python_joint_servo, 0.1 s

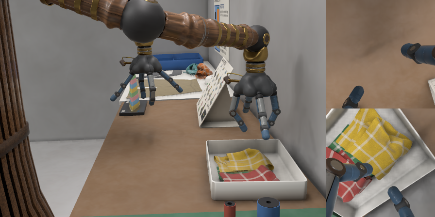R joints 15 67 -86 58 68 -82 42, 817 -52 143, 0 -1 -100, 100 3 0, 45, tips 0 -32 179, 146 0 158, 0 32 179, -144 0 159. L joints 73 72 -116 134 59 -85 -3, 440 275 174, 0 1 -100, -35 94 1, 99, tips 0 59 179, 143 0 161, 0 -60 179, -146 0 158. Torso joints 494. Base. Camera 589 -1220 522, -5 97 -26, 100 5 -4
right.servo_j([0.256, 1.177, -1.493, 1.011, 1.185, -1.427, 0.736])
right.gripper.move(0.045)
right.move_thumb(0.000, -0.032, 0.179)
right.move_index(0.146, 0.000, 0.158)
right.move_middle(0.000, 0.032, 0.179)
right.move_ring(-0.144, 0.000, 0.159)
left.servo_j([1.275, 1.263, -2.030, 2.336, 1.022, -1.482, -0.049])
left.gripper.move(0.099)
left.move_thumb(0.000, 0.059, 0.179)
left.move_index(0.143, 0.000, 0.161)
left.move_middle(0.000, -0.060, 0.179)
left.move_ring(-0.146, 0.000, 0.158)
torso.move(0.494)
base.move(0.000, 0.000, 0.000)

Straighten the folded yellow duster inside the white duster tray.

right.servo_j([0.238, 1.177, -1.507, 0.990, 1.183, -1.408, 0.697])
right.move_ring(-0.147, 0.000, 0.157)
left.gripper.move(0.100)
left.move_index(0.146, 0.000, 0.157)
